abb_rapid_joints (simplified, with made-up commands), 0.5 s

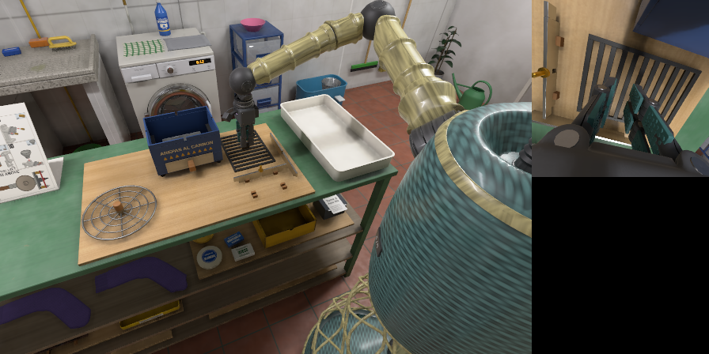R joints 135 69 34 114 -81 -73 1, 628 -457 91, 0 0 -100, 57 -82 0, 24. Torso joints 639. Base. Camera 360 395 748, 16 -70 -69, -98 -22 1
MoveAbsJ [135.2,69.1,34.0,114.3,-81.4,-72.5,1.4], v10, fine, tool0;
g_MoveTo 23.9;
Set_torso [639.3];
Set_base [0.0,0.0,0.0];

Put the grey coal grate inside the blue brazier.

MoveAbsJ [134.9,69.6,32.7,110.6,-81.5,-72.3,-2.8], v80, fine, tool0;
